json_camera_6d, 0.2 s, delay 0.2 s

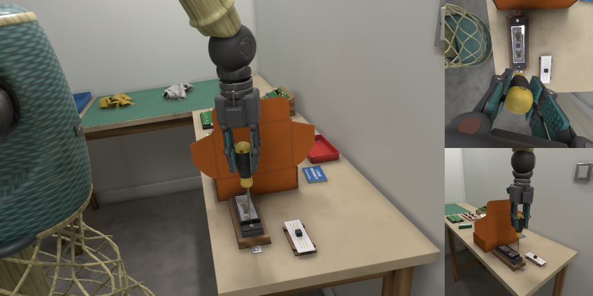R 45 25 722, 12 90 43, 97 -2 -24, 31. Camera 549, -12 -90 -42
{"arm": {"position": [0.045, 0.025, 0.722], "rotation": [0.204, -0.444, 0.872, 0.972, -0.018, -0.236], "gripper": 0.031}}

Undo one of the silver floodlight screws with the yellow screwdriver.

{"arm": {"position": [0.046, 0.026, 0.724], "rotation": [0.200, -0.443, 0.874, 0.972, -0.020, -0.233], "gripper": 0.021}}
